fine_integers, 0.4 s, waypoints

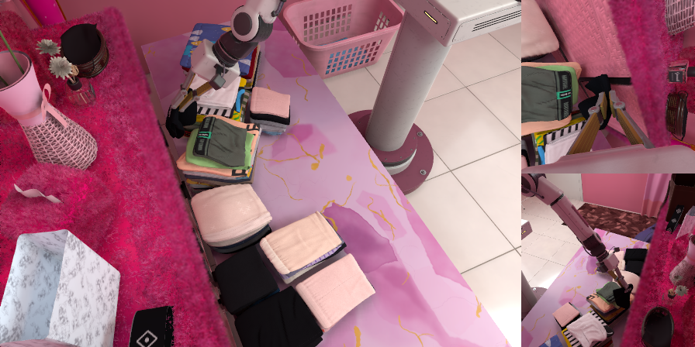R 806 53 349, 69 -15 -71, 69 -15 71, 8. Camera 831 729 1019, -17 -50 -85, -93 37 -4
80620,5297,34893,19110,15385,6339,772

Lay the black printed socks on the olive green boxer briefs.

73198,9301,30985,20083,16133,5495,652
